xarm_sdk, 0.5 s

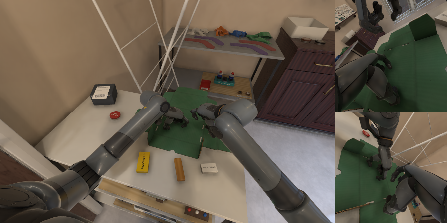R 568 6 901, 20 1 -98, 64 76 14, 25, tips 17 18 107, 27 75 109, 6 44 75, -13 40 67. L 588 126 807, 1 -1 -100, -57 82 -1, 34, tips 17 -12 111, 27 -81 113, 6 -44 75, -13 -40 67. Base. Head 17 45. Camera 123 24 1384, 68 21 -70, 29 -96 0
right.set_servo_cartesian([567.7, 5.9, 901.1, 171.8, 8.3, 138.8])
right.set_gripper_position(223)
right.move_thumb(17.3, 17.5, 107.3)
right.move_index(26.5, 74.6, 109.2)
right.move_middle(5.6, 43.8, 75.1)
right.move_ring(-13.1, 40.4, 67.2)
left.set_servo_cartesian([587.7, 126.3, 806.7, -179.4, 0.0, -145.4])
left.set_gripper_position(304)
left.move_thumb(17.3, -11.6, 111.1)
left.move_index(27.0, -81.0, 112.9)
left.move_middle(5.6, -43.8, 74.9)
left.move_ring(-13.1, -40.4, 66.7)
base.move(0.0, 0.0, 0.0)
head.move(17.1, 44.8)

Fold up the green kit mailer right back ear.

right.set_servo_cartesian([665.1, -55.2, 890.2, 171.8, 8.2, 138.7])
right.set_gripper_position(226)
right.move_thumb(17.4, 17.4, 107.4)
right.move_index(26.7, 74.7, 109.2)
right.move_middle(5.6, 43.0, 75.1)
right.move_ring(-13.1, 40.4, 67.5)
left.set_servo_cartesian([587.7, 126.1, 790.7, -180.0, -0.3, -145.0])
left.set_gripper_position(305)
left.move_thumb(19.3, -14.3, 112.7)
left.move_index(27.0, -86.7, 115.0)
left.move_middle(5.6, -44.0, 74.5)
left.move_ring(-13.1, -40.3, 65.9)
